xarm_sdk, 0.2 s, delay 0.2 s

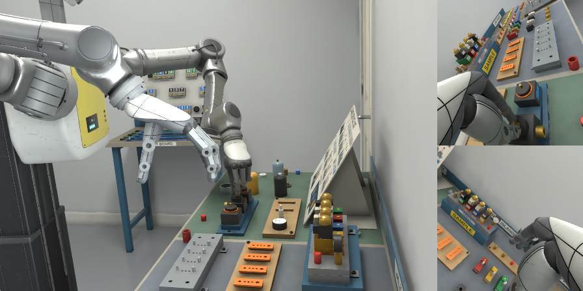R 422 -449 306, 0 0 -100, 100 0 0, 104, tips 9 -10 133, 25 112 135, 7 113 135, -11 113 131. L 490 67 84, -1 -3 -100, -36 93 -2, 0, tips 17 -41 134, 17 -61 135, 7 -49 68, -11 -47 60. Base. Camera 570 -1200 535, -9 97 -24, 99 8 -8
right.set_servo_cartesian([422.4, -448.8, 306.0, -179.9, 0.0, 90.0])
right.set_gripper_position(850)
right.move_thumb(8.8, -10.0, 133.1)
right.move_index(24.9, 112.3, 134.9)
right.move_middle(6.5, 112.7, 135.3)
right.move_ring(-11.4, 113.1, 131.3)
left.set_servo_cartesian([490.1, 67.0, 84.2, -178.6, -1.3, -158.9])
left.set_gripper_position(0)
left.move_thumb(16.9, -40.7, 134.1)
left.move_index(17.4, -61.3, 135.3)
left.move_middle(7.0, -48.6, 67.7)
left.move_ring(-10.8, -46.9, 60.2)
base.move(0.0, 0.0, 0.0)

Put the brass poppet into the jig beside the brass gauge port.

right.set_servo_cartesian([422.3, -448.7, 306.1, -179.9, 0.0, 90.0])
left.set_servo_cartesian([490.0, 66.5, 85.6, -178.5, -1.3, -157.7])
left.set_gripper_position(20)
left.move_thumb(15.9, -37.7, 134.0)
left.move_index(16.4, -64.5, 135.3)
left.move_middle(6.9, -48.1, 69.1)
left.move_ring(-10.8, -46.4, 61.7)
base.move(-0.1, -0.1, 0.0)
